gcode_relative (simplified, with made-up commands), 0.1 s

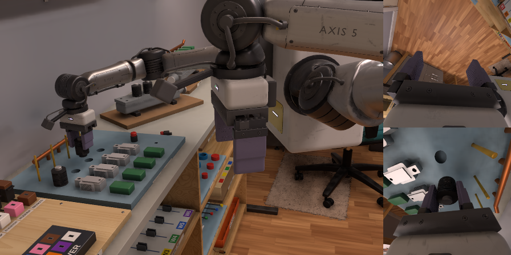R 587 -235 991, 1 0 -100, 82 -57 1, 39. L 284 440 1239, 0 0 -100, 0 -100 0, 94. Base. Camera 417 944 1476, -13 -92 -37, -99 16 -5

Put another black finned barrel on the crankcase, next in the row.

T1 G91 G1 X-10.4 Y-19.9 Z4.7 A0.0 B0.0 C0.0 S1.3
